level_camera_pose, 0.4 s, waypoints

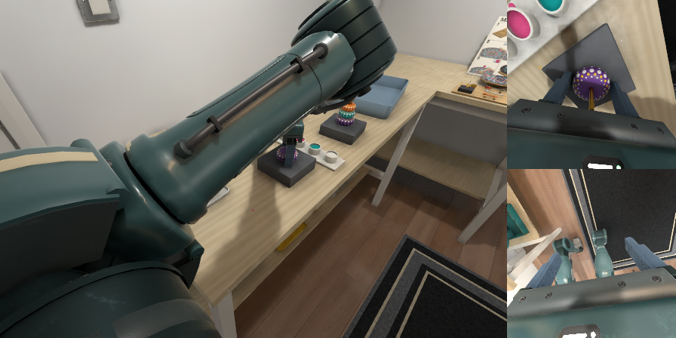R 305 330 26, 0 100 0, 68 0 -73, 110. L 94 395 553, 0 100 0, 1 0 -100, 66. Base. Head 47 39. Camera 450, 0 63 78, 100 0 0
R576583257500600500568500427110 L523599388500600500501500400066 B500500500 E500500

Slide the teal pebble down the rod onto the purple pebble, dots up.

R576582257 L523596388500600500501500400070 E499500
